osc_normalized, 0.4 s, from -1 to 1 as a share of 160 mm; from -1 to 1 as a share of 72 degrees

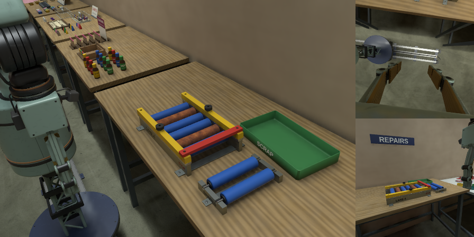R 62 -634 207, -2 0 -100, -1 -100 0, 99. Base. Camera 71 -1301 715, 37 76 -54, 86 -49 -10

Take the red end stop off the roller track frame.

[0.594, 0.032, -0.069, 0.003, 0.001, -0.001, 0.47, 0.000, 0.000, 0.000]
